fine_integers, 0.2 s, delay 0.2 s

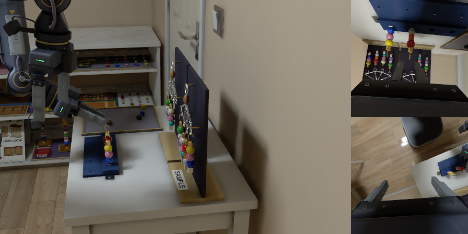R 377 -312 268, -11 2 -99, 30 95 -2, 110. L 467 -55 125, 86 0 -50, 0 100 0, 26. Base. Camera 486 -1196 594, 15 91 -38, 99 -16 0
37681,-31192,26783,-4659,-29897,14,11000,46716,-5490,12548,-19,20971,-13,2616,0,0,0

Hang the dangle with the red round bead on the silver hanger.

37660,-31199,26791,-4661,-29899,27,11000,47269,-5575,11211,25,20936,-42,2616,17,1,-6
